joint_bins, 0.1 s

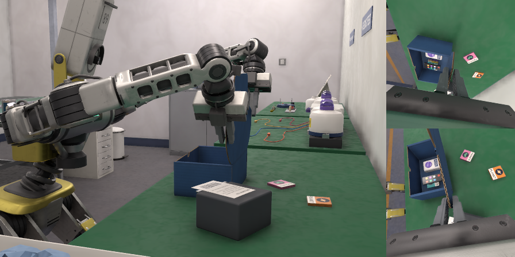R joints 106 32 -88 53 -52 91 -64, 564 -156 170, -1 59 -81, 100 2 1, 11. L joints 121 29 -110 52 -43 92 -64, 555 174 195, 1 -42 -91, 100 2 0, 11. Torso joints 230. Base. Camera 791 -1084 332, -31 94 -15, 95 32 0

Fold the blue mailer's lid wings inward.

128 128 128 128 128 128 128 20 128 129 128 129 128 127 128 20 128 128 128 128
